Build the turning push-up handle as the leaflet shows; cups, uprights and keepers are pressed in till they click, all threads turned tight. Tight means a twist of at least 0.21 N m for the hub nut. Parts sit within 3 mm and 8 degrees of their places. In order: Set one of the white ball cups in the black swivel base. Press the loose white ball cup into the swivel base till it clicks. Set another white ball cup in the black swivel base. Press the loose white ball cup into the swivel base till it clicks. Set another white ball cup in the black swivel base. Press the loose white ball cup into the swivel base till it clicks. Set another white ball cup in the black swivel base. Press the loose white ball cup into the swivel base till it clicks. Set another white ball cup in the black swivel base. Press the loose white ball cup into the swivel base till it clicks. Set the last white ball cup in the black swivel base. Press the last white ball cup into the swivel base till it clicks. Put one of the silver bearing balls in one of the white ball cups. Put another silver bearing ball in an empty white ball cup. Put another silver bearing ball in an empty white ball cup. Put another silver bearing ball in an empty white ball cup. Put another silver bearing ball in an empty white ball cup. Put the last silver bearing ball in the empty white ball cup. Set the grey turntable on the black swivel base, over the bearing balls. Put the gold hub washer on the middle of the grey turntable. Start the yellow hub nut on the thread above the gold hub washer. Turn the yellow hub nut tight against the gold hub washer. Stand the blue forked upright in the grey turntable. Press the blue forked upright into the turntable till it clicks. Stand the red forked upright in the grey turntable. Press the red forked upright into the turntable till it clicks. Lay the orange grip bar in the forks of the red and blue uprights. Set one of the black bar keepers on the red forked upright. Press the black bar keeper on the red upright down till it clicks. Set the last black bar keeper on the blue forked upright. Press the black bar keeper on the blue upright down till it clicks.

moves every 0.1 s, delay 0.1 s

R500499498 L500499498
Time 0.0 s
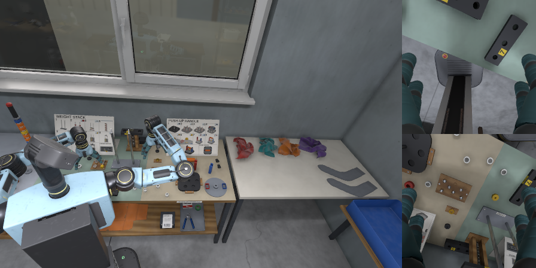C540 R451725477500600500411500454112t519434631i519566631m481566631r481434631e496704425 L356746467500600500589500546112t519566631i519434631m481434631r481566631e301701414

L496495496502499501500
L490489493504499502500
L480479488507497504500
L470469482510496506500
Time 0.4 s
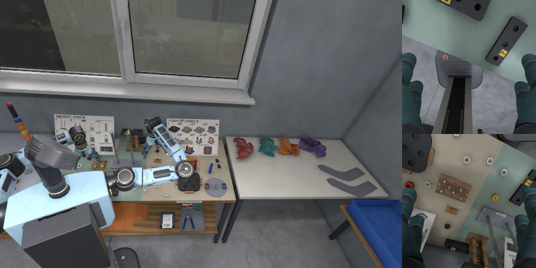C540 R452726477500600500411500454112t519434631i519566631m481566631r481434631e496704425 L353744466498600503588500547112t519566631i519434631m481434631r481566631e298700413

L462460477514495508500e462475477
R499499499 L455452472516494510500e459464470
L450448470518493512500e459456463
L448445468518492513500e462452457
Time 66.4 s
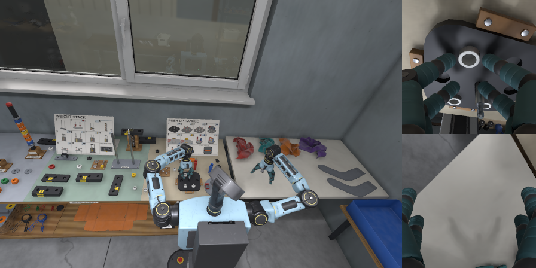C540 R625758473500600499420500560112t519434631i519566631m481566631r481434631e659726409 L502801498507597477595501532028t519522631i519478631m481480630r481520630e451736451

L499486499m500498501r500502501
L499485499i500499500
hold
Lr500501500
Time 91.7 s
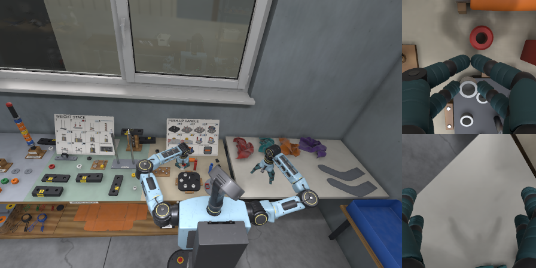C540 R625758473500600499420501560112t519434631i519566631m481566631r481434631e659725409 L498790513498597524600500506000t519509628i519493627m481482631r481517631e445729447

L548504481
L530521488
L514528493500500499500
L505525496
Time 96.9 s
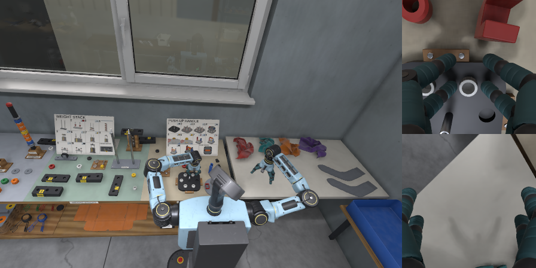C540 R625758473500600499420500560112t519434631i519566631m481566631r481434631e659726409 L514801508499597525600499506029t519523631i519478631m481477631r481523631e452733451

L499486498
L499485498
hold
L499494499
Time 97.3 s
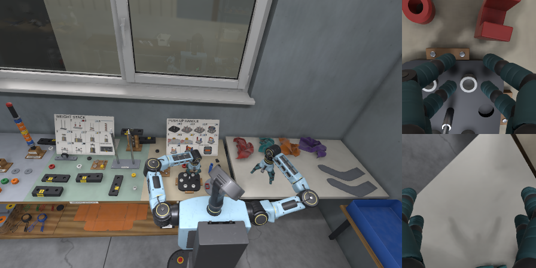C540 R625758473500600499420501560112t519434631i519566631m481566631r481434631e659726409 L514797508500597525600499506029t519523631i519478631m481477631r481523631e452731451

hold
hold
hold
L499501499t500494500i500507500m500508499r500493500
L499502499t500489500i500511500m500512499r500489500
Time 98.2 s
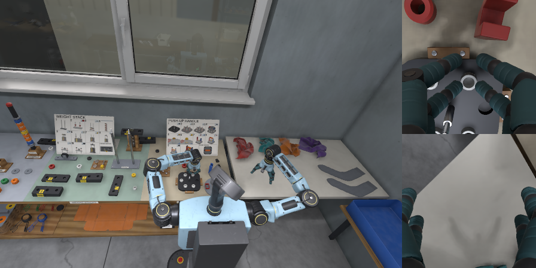C540 R625758473500600499420501560112t519434631i519566631m481566631r481434631e659726409 L514798507499597525600499506006t519512630i519490629m481490629r481511629e452732451

L499504499t500500501i500498502m500497502r500502502
L499505499t500492497i500512495m500512495r500488495
L499507499t500505503i500494503m500495503r500506503
L500509499t500497498i500507497m500507497r500493497
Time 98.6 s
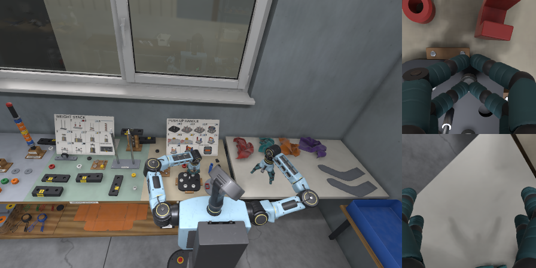C540 R625758473500600499420500560112t519434631i519566631m481566631r481434631e659726409 L514799507499597525600499506000t519507629i519495628m481494629r481506629e452732451

L500510499t500503502i500494503m500495502r500505502
L500512499i500495502m500494502
L499512499m500494503r500506503
L499513498m500493503r500507503
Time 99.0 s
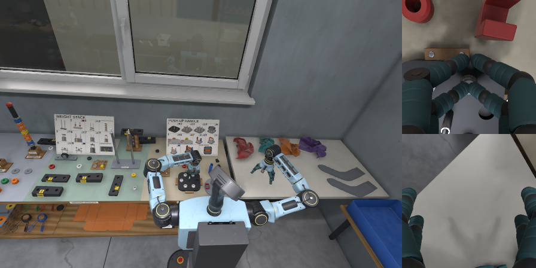C540 R625758473500600500420500560112t519434631i519566631m481566631r481434631e659725409 L514800508500597525600499506004t519511631i519491630m481494628r481506628e452733451

Lm500492504r500509504
L499511498m500491505r500511505
L499506498m500489505r500512505
L499500498m500488506r500513506
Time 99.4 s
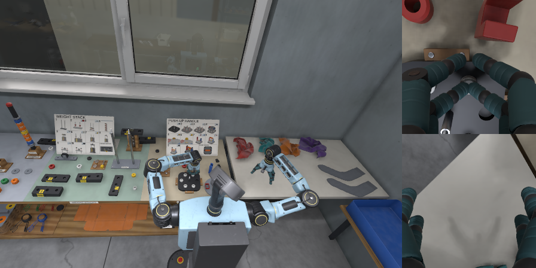C540 R625758473500600499420500560112t519434631i519566631m481566631r481434631e659725409 L514800508500597525600499506006t519511631i519489631m481494628r481506628e452733451

L499493498m500486506r500515506
L500488498m500485506r500516506
L500488498m500484506r500516506
Lm500492502r500507502
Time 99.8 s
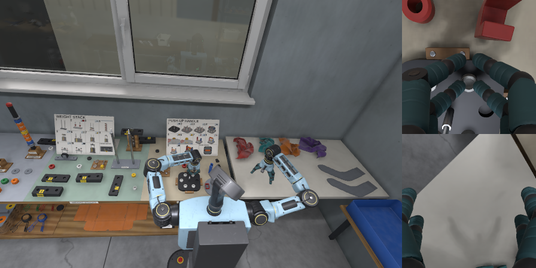C540 R625758473500600499420501560112t519434631i519566631m481566631r481434631e659726409 L514798507500597524600499506006t519511631i519489631m481482634r481519634e452732451

L499495499m500503498r500496498
Lm500507497r500492497
Lm500507498
Lr500495499
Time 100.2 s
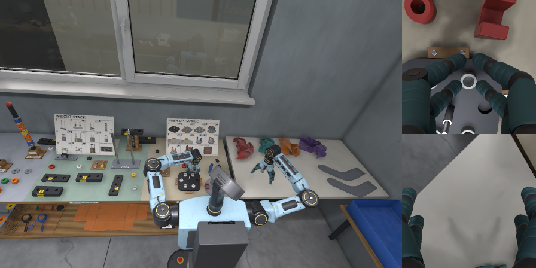C540 R625758473500600499420501560112t519434631i519566631m481566631r481434631e659725409 L514797507499597525600499506006t519511631i519489631m481486632r481514632e452732451

L499498499t500506500i500494500m500497499r500503499
L497490498t500518499i500482500m500484499r500516499
L493481496499499500500t500521500i500479501m500480500r500520500
L479477490497495500500t500515500i500484500
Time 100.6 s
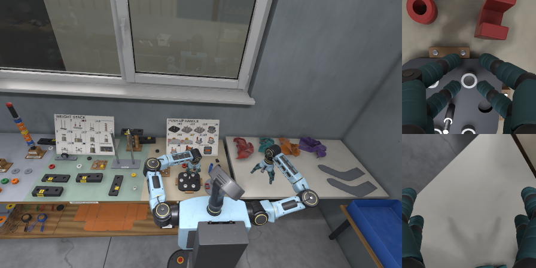C540 R625758473500600499420501560112t519434631i519566631m481566631r481434631e659726409 L514795507499597525600499506027t519523631i519479631m481479631r481522631e452731450

L463479482494491499500m500492500
L445487475491487499500
L432495469489484498500e453496471
L425501466489482498500
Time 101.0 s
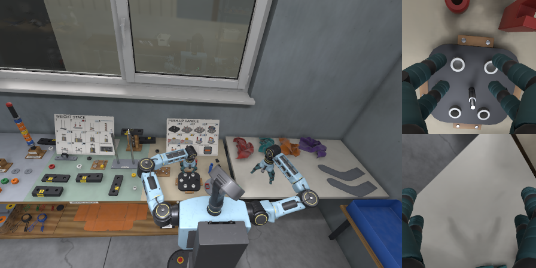C540 R625758473500600499420500560112t519434631i519566631m481566631r481434631e659726409 L499790501498598517598499518049t519533631i519467631m481467631r481533631e440728444

L422504464488481497500
L422506463488481496500
L421506463488481496500
L421507463488481495500
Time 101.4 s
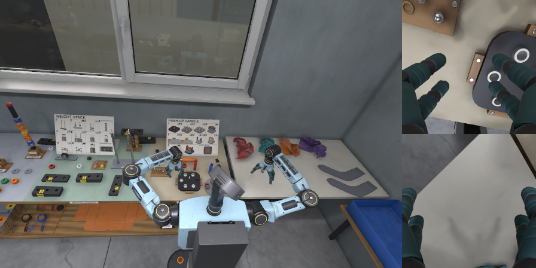C540 R625758473500600499420500560112t519434631i519566631m481566631r481434631e659726409 L475791491500600505593498538050t519533631i519467631m481467631r481533631e424730431

L420507462488481495500
L420507463489481495500
L420507463489481494500
L421507463489481494500
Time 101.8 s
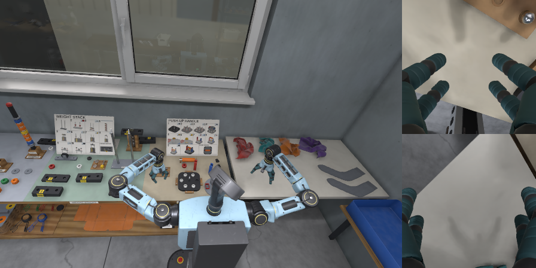C540 R624758473500600499420500560112t519434631i519566631m481566631r481434631e659725409 L450793480506600494583499556050t519533631i519467631m481467631r481533631e413734415

L423506464490482493500
L431506467491484494500
L441505471493486495500
L455504478495489496500
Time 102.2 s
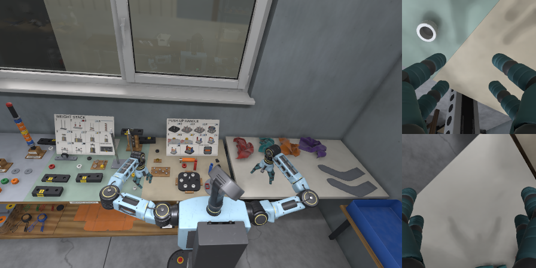C540 R624758473500600499420500560112t519434631i519566631m481566631r481434631e659725409 L428795470515598486571499570050t519533631i519467631m481467631r481533631e408736402

L468502484496492497500
L481501490
hold
L496500497
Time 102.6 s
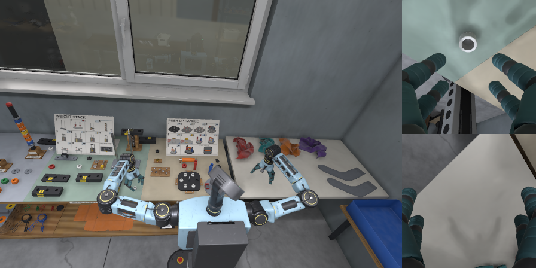C540 R624758473500600499420501560112t519434631i519566631m481566631r481434631e659725409 L420795467519597484566500575050t519533631i519467631m481467631r481533631e408737399

hold
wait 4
L501500500
L502500500
hold
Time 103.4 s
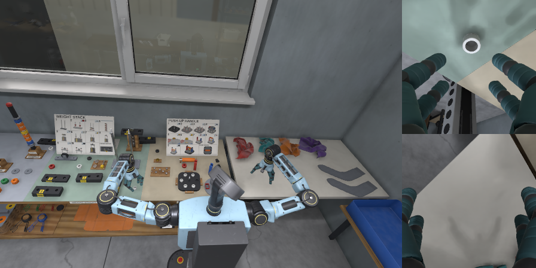C540 R624758473500600499420501560112t519434631i519566631m481566631r481434631e659725409 L419796466518597484566500575050t519533631i519467631m481467631r481533631e408737399

hold
hold
hold
L501506499t500495500i500505500m500505500r500495500
L501513499
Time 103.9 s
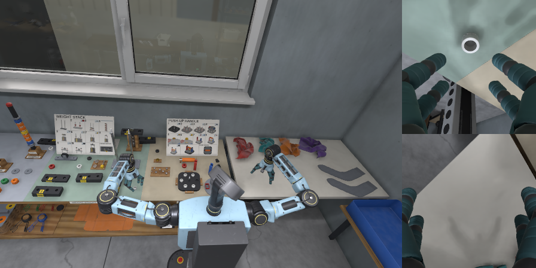C540 R624758473500600499420501560112t519434631i519566631m481566631r481434631e659725409 L420796466518597484566500575048t519532631i519468631m481468631r481532632e408737399

L501519500t500495500i500505500m500506500r500494500
L501520500t500495500i500505500m500506500r500494500
L501517500t500498499i500502499m500503499r500497499
L501512499t500495499i500507499m500508498r500492498
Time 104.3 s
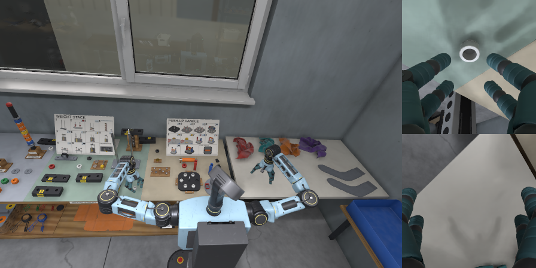C540 R624758473500600499420501560112t519434631i519566631m481566631r481434631e659725409 L420802467519597483566500575036t519526631i519473631m481475631r481526631e408738400

Lt500498500i500503500m500501500r500498500
Lt500497499i500504499m500504499r500495499
Lt500500501i500499501m500498501r500502501
hold
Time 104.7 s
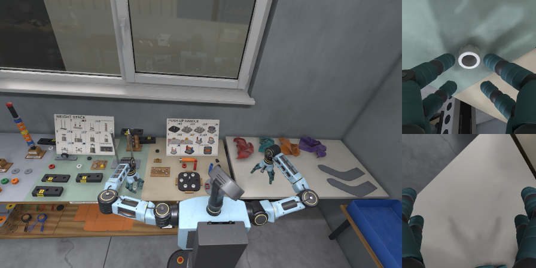C540 R624758473500600499420501560112t519434631i519566631m481566631r481434631e659725409 L420804467518597484566500575030t519523631i519477631m481477631r481522631e408738400

Li500499501
Lm500499500r500501500
Lt500493500i500506500m500506500r500493500
L500500499t500487500i500513500m500512500r500487500
L500501499i500513500m500512500r500488500
Lt500497499i500504499m500504499r500497499
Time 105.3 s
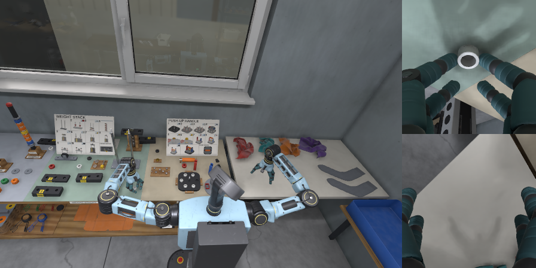C540 R624758473500600499420501560112t519434631i519566631m481566631r481434631e659725409 L420804467518597484566500575019t519516633i519481633m481485631r481514631e408738400

Lt500495497i500509496m500504497r500496497
L500499500t500492495i500514493m500508495r500492495
L500495500
L500489500i500513495m500505498r500495498
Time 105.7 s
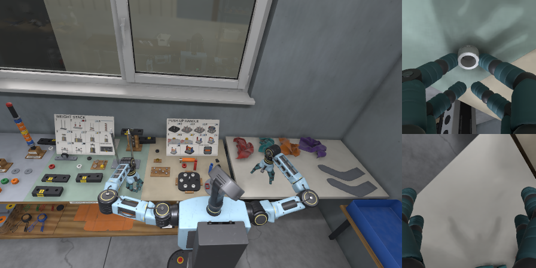C540 R624758473500600499420501560112t519434631i519566631m481566631r481434631e659725409 L420804467518597484566500575018t519516631i519482631m481492627r481507627e408738400

L500485499m500501499
L500487499m500501500
hold
hold
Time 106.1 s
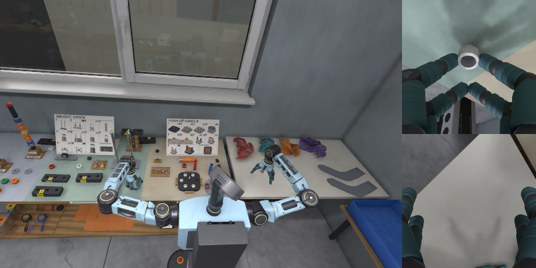C540 R624758473500600499420501560112t519434631i519566631m481566631r481434631e659725409 L420800467518597484566500575018t519516630i519482631m481492627r481507627e408738399

hold
hold
L503489499
L507480500
Re500499499 L522473504e501492505
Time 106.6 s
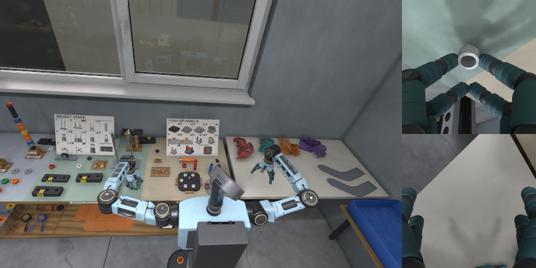C540 R624758473500600499420501560112t519434631i519566631m481566631r481434631e659725409 L420799467518597484566500575018t519516630i519482631m481492628r481507627e408738399

L538473508
L558477513
L571483516
L580488517
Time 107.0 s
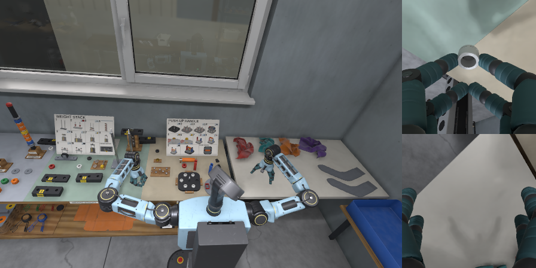C540 R624758473500600499420501560112t519434631i519566631m481566631r481434631e659725409 L433791469518597484566500575018t519516630i519482631m481492628r481507627e409735404

L584491518e514488540
L585492518
L586492518
L586492518
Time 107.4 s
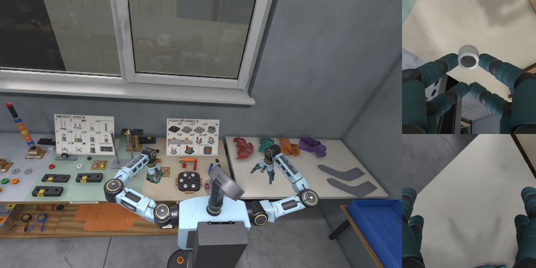C540 R624758473500600499420501560112t519434631i519566631m481566631r481434631e659725409 L459788475517597484566501575018t519516630i519482631m481492628r481507627e415731418

L586492518
L586492518
L586493518e547491551
L586493518e553492549
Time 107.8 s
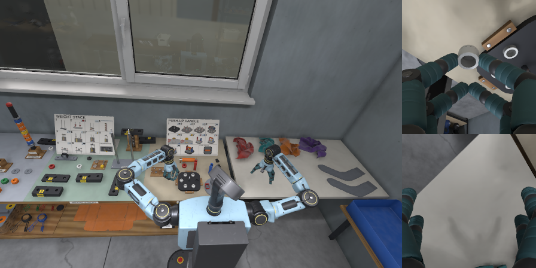C540 R624758473500600499420501560112t519434631i519566631m481566631r481434631e659725409 L485785480517597483566501575018t519516630i519482631m481492628r481507627e427728434

L586494518e558492545
L584499518
L579508516
L561522512
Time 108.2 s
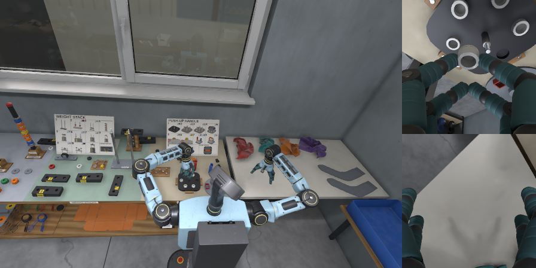C540 R625758473500600499420501560112t519434631i519566631m481566631r481434631e659725409 L509784485517597483567501575018t519516630i519482631m481492628r481507627e441727445

L540534508
L520535504
L508530501
L503519500
